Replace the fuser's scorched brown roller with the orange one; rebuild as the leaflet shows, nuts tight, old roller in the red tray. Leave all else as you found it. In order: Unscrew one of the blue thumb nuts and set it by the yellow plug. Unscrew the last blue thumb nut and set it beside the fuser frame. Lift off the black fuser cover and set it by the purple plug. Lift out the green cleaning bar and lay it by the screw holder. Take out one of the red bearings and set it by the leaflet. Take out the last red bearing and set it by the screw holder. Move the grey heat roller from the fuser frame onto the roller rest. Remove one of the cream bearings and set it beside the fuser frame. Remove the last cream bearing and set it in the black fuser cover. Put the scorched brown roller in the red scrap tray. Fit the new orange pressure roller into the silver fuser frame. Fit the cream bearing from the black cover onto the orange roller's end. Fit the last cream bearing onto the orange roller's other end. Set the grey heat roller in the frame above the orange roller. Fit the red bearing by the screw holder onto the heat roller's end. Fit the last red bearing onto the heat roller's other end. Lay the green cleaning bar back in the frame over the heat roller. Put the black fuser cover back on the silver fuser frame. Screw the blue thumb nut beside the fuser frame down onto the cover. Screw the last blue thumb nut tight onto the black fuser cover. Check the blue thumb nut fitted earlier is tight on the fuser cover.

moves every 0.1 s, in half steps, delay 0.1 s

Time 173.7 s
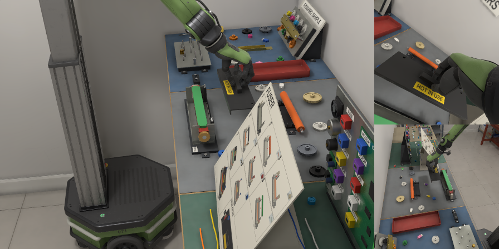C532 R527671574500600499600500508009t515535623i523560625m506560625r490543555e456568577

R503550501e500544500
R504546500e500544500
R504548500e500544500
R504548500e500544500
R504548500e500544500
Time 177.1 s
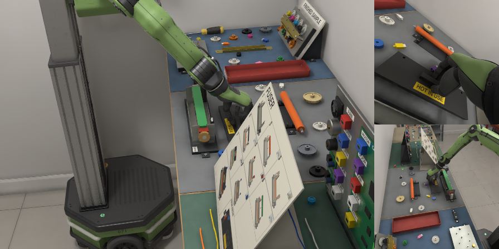C532 R528704574500600500600500508017t514531623i523563625m506564625r490543555e456602577

hold
R498498501
R498490501e497492499
R500478500r500499502e497480499
R500464500t501499500i500501500m500501500r500499505e499468498
R500452500t501498501i500502501r500499505e497458499
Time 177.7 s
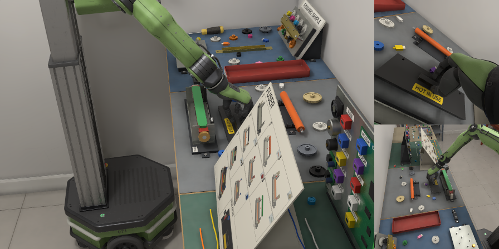C532 R528701574500600500600500508018t514531623i523563625m506564625r490543556e455599577

R498444501r500499505e496456497
R498444501r500499505e496456497
R496446502t500499500r500499505e497456499
R496450502r500499504e500456500
R496450502e500456500
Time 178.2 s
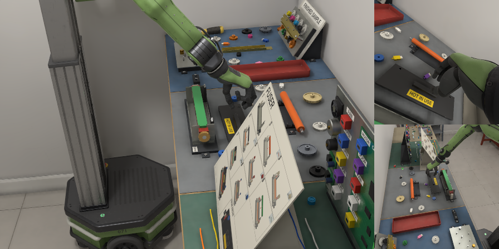C532 R528686574501600501600499509022t515528624i523565626m506565625r490541565e455585577

R495450503e500456500
R495450503e497458499
R496450500e499456498
R496450500e500456500
R496448502e500456500
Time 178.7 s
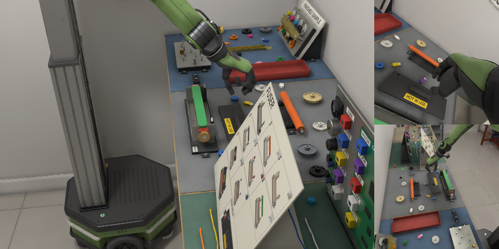C532 R528675574501600501600499509022t515528624i523565626m506565625r490540566e455575577

R496450502e500456500
R496456502e500456500
R494468501e503462501
R496484502
hold
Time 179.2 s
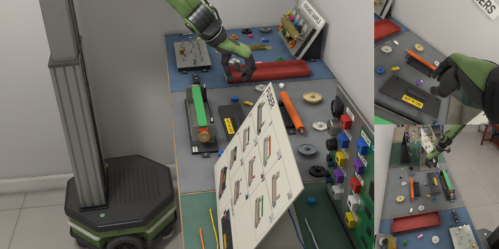C532 R527664574500600500600500508022t515528624i523565626m506565625r490540566e455563577

hold
hold
hold
R495502503t500499500i500501499m500501500
R475518509502498499500t500492500i500509499m500509500
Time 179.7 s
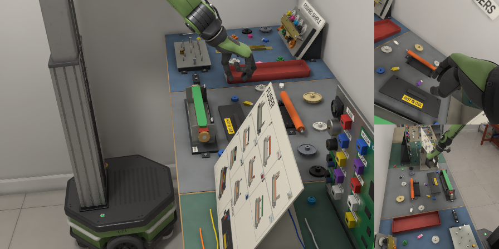C532 R528664574500600500600500508022t515528624i523565626m506565625r490540566e455562577

R452536517504498500500i500509500
R434552522
R427558524
R421560527498500501500
R422556529496502502500
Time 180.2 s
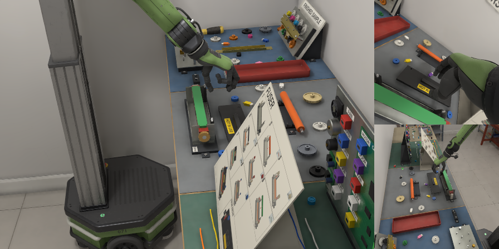C532 R512677579500600502600500509039t515520624i523574625m506574625r490540566e445570573

R430550526
R442542522
R465526512
R488508504500500500500
hold
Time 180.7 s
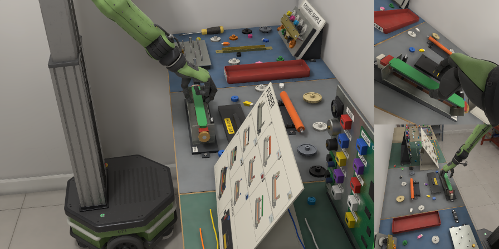C532 R498687584500600500600500508039t515520624i523574625m506574625r490540566e430582571

R503500501
hold
R500508500e498510501
R500520500e498522501
R500528500e498528501
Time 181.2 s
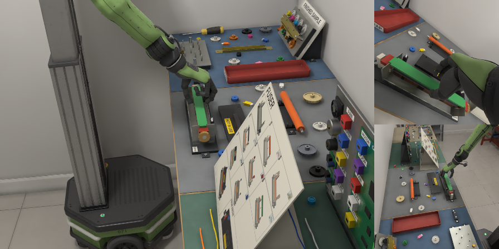C532 R498689584500600500600500508039t515520624i523574625m506574625r490540566e429584571

R503520501e500522500
hold
hold
R498498501
hold
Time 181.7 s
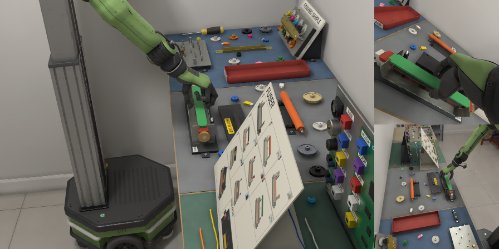C532 R498692584500600500600500508039t515520624i523574625m506574625r490540566e430587571

hold
Rt500505500i500495500m500493500
Rm500490500
Rt500505500i500495500m500496500
Rt500504500i500495500m500495500
Rt500503500i500495500m500501500
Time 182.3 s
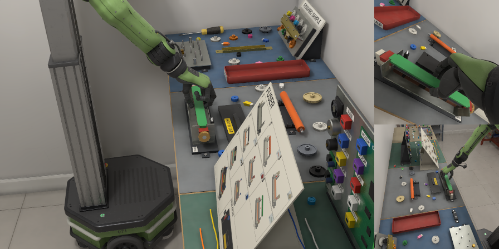C532 R498692584500600500600500508027t515526624i523568626m506568625r490540566e430586571

Rt500503500
Rt500501500i500498500m500498500
Rt500505499i500497499m500496499r500500499
Rt501509498i499494498m500494498r500500497
hold
Rt501510497i499494498m500494498r500500497
Rt501509498r500500497
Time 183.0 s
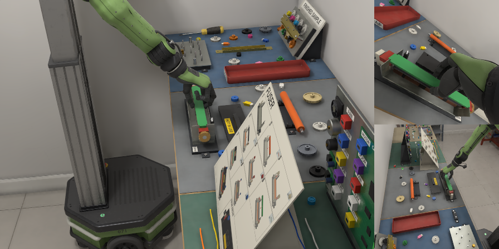C532 R498692584500600500600500508024t515527624i523566625m506566625r490540564e430586571

hold
Rr500500497
hold
R498496501r500501497
R498486501e496490500
R498476501e496480500
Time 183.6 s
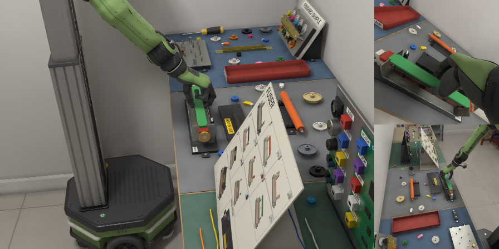C532 R498692584500600500600500508024t515528624i523566625m507566625r490541559e430586571

R498476501r500501498e498478501
R500486500e498488501
hold
hold
R509486525497500504500
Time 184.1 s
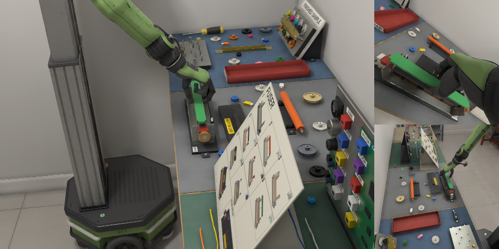C532 R498688584500600500600500508024t515527624i523566625m507566625r490542556e429582571

R519472551492500507500
R524460573489498501500
R523454585490498494500
R522446586494496489500
R518444584499492489500
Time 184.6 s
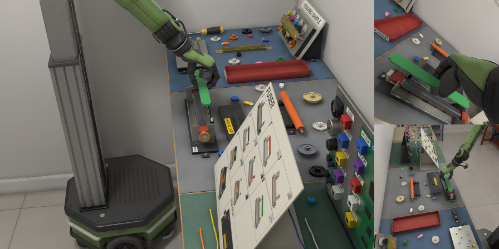C532 R502680598500600494600501509024t515527624i523566625m507566625r490542556e439575572

R520444583503490494500
R521444582506490499500
R524442582507488501500
R524442582508486502500
R521442582507486505500
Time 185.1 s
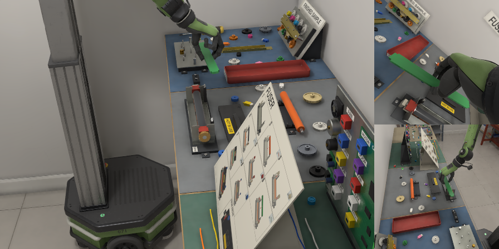C532 R508664621505600496598496517024t515527624i523566625m507566625r490542556e452564576

R520444578506490506500
R517452568503492505500
R513464554500494504500
R509480529t500510498r500501499
R502492508
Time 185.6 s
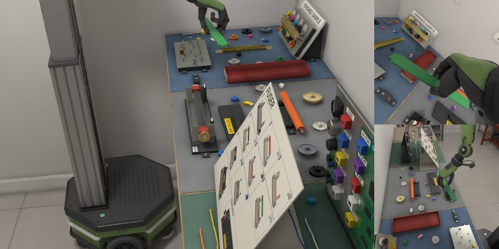C532 R513651640501600500597499526024t515527624i523566625m507566625r490542556e475542594

hold
hold
hold
hold
R502500504
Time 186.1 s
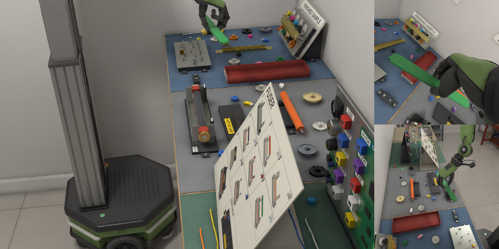C532 R513650641500600500597499526024t515527624i523566625m507566625r490543555e476541596

hold
hold
hold
R500504500
R501514502e501514502
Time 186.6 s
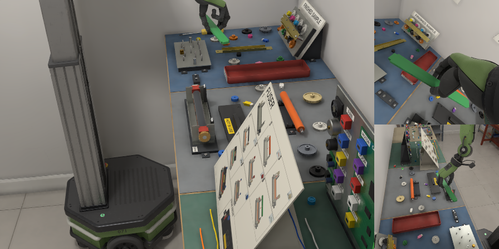C532 R513650641500600500596500526024t515527624i523566625m507566625r490543555e476541596

R501526502e502526504
R501538502e504536503
R500548500t501511497i500495499e505542504
R500556500e510544510
R501556502e510544510
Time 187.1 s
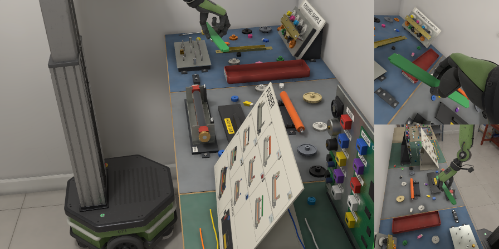C532 R513659641500600500597500526024t515527624i524566625m507566625r490543555e476549596

R499550503e505544504
R499548503e502544504
R501546502e501544502
R501548502e504542503
R501548502e502544504
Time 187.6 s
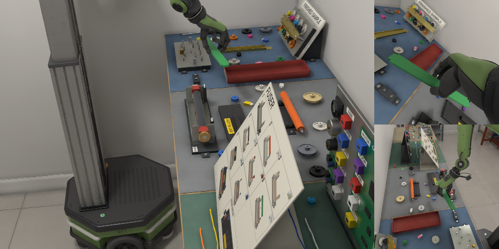C532 R513672641499600500597501526024t515527624i524566625m507566625r490543555e477561597

R501546502e501544502
R501546502e501544502
R499548503e502544504
R499548503e501544502
R501546502e501544502
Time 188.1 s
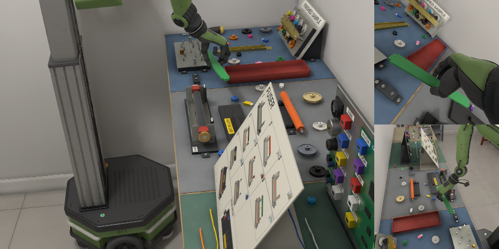C532 R513685641499600500597501526024t515527624i524566625m507566625r490543555e477574597

R501546502e501544502
R499546503e500544500
R499540503e495544496
R501528502e492536493
R501516502e496520497
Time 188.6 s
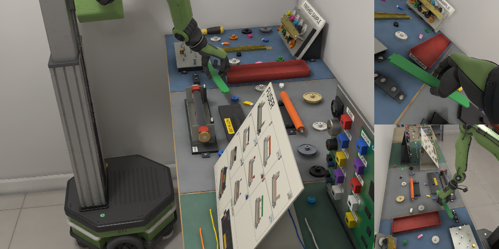C532 R513696641500600500597500526024t515527624i524566625m507566625r490543555e477586597

Re499506498
hold
hold
hold
hold
R500508500e500508500
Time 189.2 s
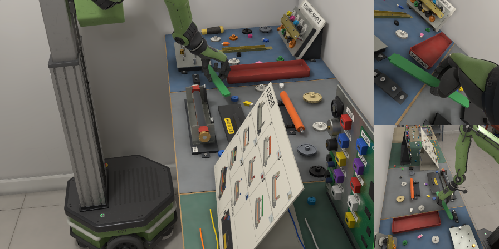C532 R514698641500600500596500526024t515527624i524566625m507566625r490543555e476589596

R500522500e500522500
R500536500e501536502
R500542500e501540502
R500534500e501534502
R499518503e501518502
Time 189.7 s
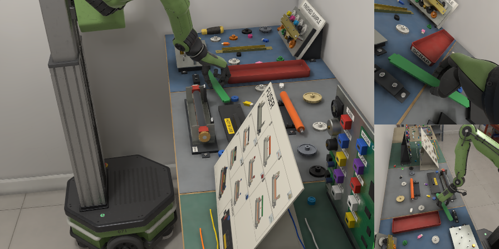C532 R513705641500600500597500526024t515527624i524566625m507566625r490543555e476596596

hold
hold
hold
Rt502510497
Rt502509498i499496500m499496499
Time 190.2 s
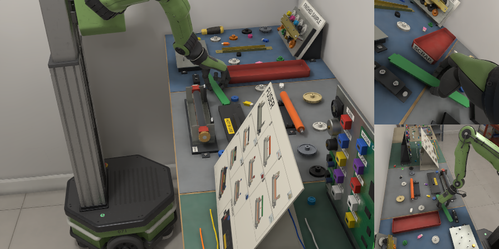C532 R513708641500600500596500526024t515527624i524566625m507566625r490543555e476598596

Rt501504499i500498500m500498500
R500500500t499500500i500500499m500501500
Rt499498500i500501499m500502500
Rt499497500i500503500m500503500
R500500500t500496500i500504500m500504500
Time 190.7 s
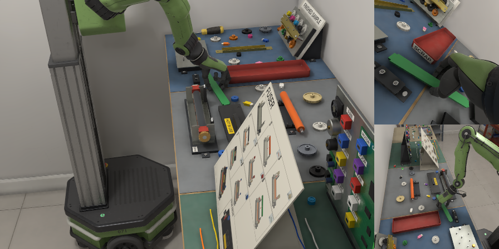C532 R513708641500600500596500526028t515525624i524568625m506568626r490543555e476598596

Rt500496500i500505500m500505500r500499503
Rr500499505
Rr500499505
Rr500499505
Rr500499505
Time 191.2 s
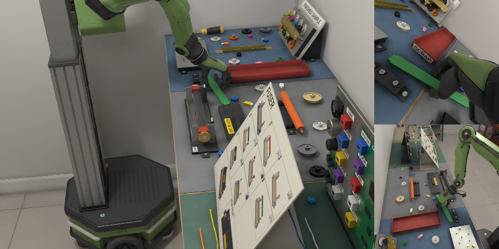C532 R513708641500600500596500526037t515521624i524573625m506573626r490542560e476598596

Rr500499505
Rr500499503
Rr500499502
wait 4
R499500498
hold
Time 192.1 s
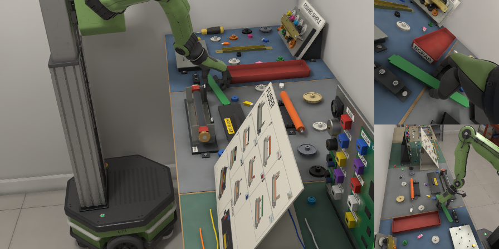C532 R513708641500600500596500526037t515521624i524573625m506573626r490540566e476598596

hold
R498500501
hold
hold
R500492500e502490504
R500482500e502480504
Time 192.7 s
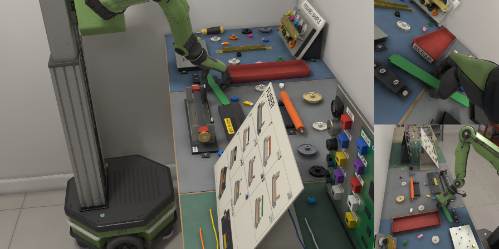C532 R513708641500600500596499526037t515521624i524573625m506573626r490540566e476598596

R500470500e500470500
R500460500e498462496
R500450500e494458494
R500442500e491456491
R499444498e492456493
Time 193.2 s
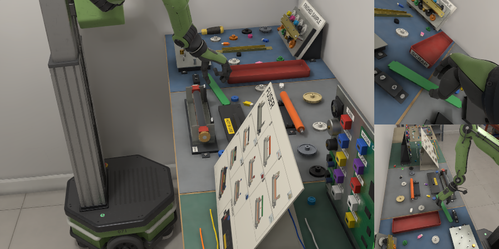C532 R513697641501600501596499526037t515521624i524573625m506573626r490540566e475587595

R499452498e499458498
R499452498e500456500
R499452498e500456500
R499454498e500456500
R498454496e501456502
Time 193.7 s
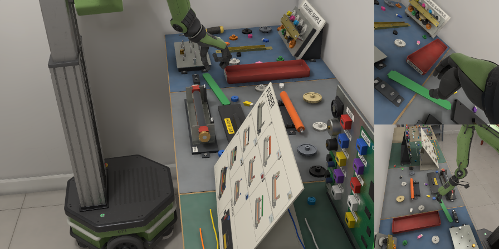C532 R514685641502600501596498526037t515521624i524573625m506573626r490540566e475577595

R499452498e499456498
R499454498e500456500
R499452498e500456500
R499450498e499456498
R499450498e499456498
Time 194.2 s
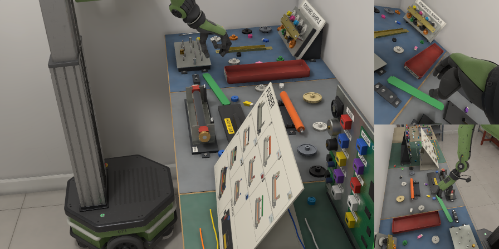C532 R513673641502600501596498526037t515521624i524573625m506573626r490540566e475565595

R499452498e500456500
R499454498e502456504
R499462498e506456506
R499472498e509464509
R500484500e505480504
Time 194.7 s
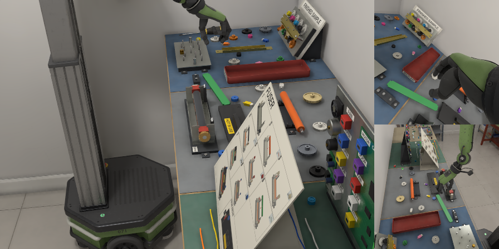C532 R513661641501600501596499526037t515521624i524573625m506573626r490540566e475552595

hold
hold
hold
Rt500497501i499504501m500497498
Rt500487502i497514502m499483488
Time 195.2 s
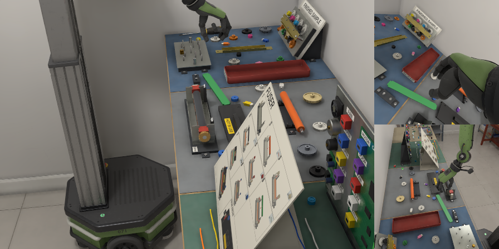C532 R513659641500600500596500526037t515521624i524573625m506573626r490540566e476550596

Rt500476501i494524501m499472470
Rt500472498i493526498m500476459
Rt500478497i494519497m501487463
Rm501497478
hold
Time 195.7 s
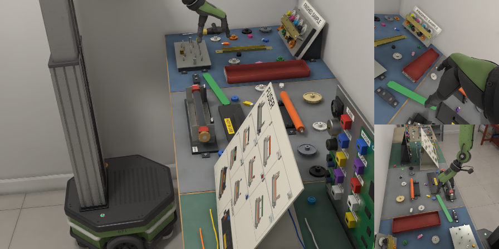C532 R513659641500600500596500526066t515492624i517602625m506544584r490540566e476550596

Rm500500497
R501502497t500503501i499497501
R508512477500502500500t500511502i499489501
R517526452500504500500t500516502i500488501
R527536428500506500500i500489500
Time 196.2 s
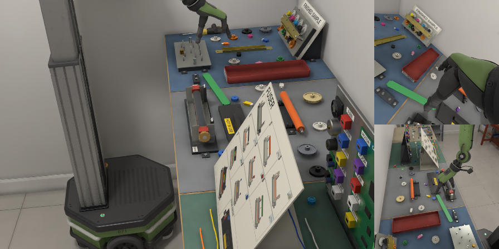C532 R514660639500600500597500526065t515491624i515599626m506543575r490540566e475551594

R529540411500506500500t500509499i500491499
R526538406502506499500t500508499i500490500
R521536404500506500500t500509499i500489500
R516532403499506498500t500511500i500489500
R512530400499506498500t500511500i500495500
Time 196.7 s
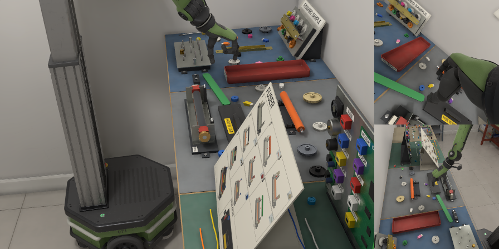C532 R521671616500600501598499521038t515509624i515582626m506543575r490540566e463564582

R504528398500506500500t500503500i500496500
R498524396500506500500t500502500
R493520399499506498500t500499500
R487520400497506499500t500505499i500494499m500500499r500500499
R480518400498506501500t500501500i500498500m500501500r500501500
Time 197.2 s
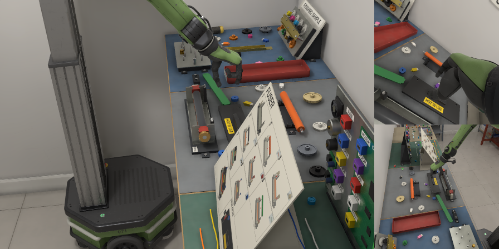C532 R522678588502600501599498515027t515517624i515575626m506543574r490540566e451574575

R472518402498506501500t500505499i500495499m500500499r500500499
R462520405498506501500t500500501i500502500m500500501r500500501
R453520409498504501500
R444522417498504501500
R439524429499504503500
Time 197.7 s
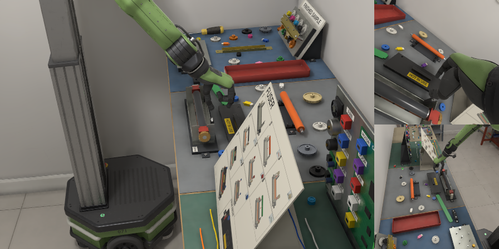C532 R513683562501600500599499511023t515520624i515572625m506543574r490540566e442582572

R446524454499504503500
R461522478
R478514494500502500500
hold
hold
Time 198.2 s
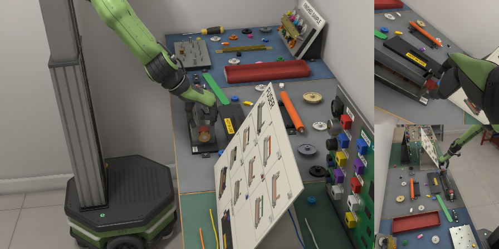C532 R500689550500600500600500508024t515520625i515573625m506543575r490540567e434588571

hold
hold
hold
R501508502e500508500
R501522502e500522500
R500532500e500532500
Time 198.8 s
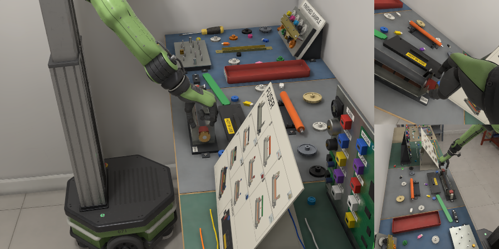C532 R500689551500600500600500508024t515520625i515573625m506543575r490540567e434589571

R502528499e500528500
hold
R500500500
hold
hold
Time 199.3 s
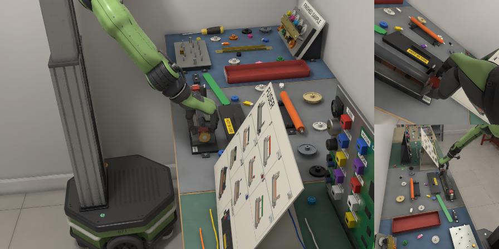C532 R501695550500600500600500508024t515520625i515573625m506543575r490540567e434594571

hold
Rt500506499i500497500
Ri500490500
Rt500506500
Rt500504500i500496500
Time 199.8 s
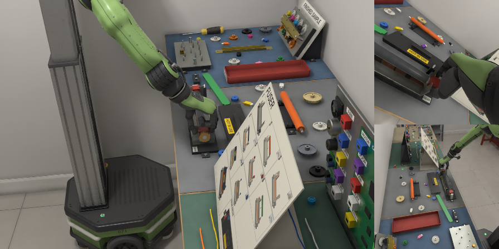C532 R500695550500600500600500508018t515524624i515570625m506543575r490540567e434594571

Rt500503500i500501500
Rt500501500i500499500
Rt500504499i500493499m500500499r500500499
Rt501509498i502487497m500500497r500500497
Rt501513496i502484495
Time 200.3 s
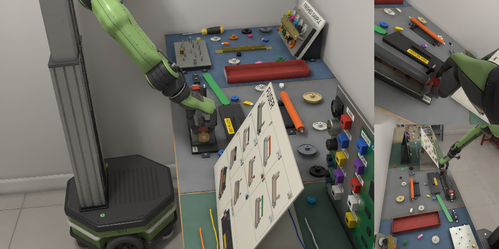C532 R500695550500600500600500508014t515526624i515567626m506543575r490540566e434594571

Rm500500497r500500497
Rt501514497i502485496m500500497r500500497
Rt501514497m500500497r500500497
Rm500500497r500500497
Rm500500497r500500497
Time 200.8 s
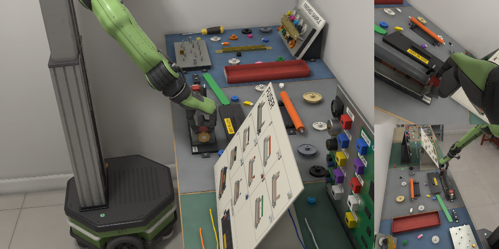C532 R500695550500600500600500508012t515528624i515565625m506544570r490540562e434594571

R498490501e500490500
R498474501m500500497r500501497e500474500
R498464501e500464500
R499466503m500500497e500466500
R498478501m500501498r500501499e500478500
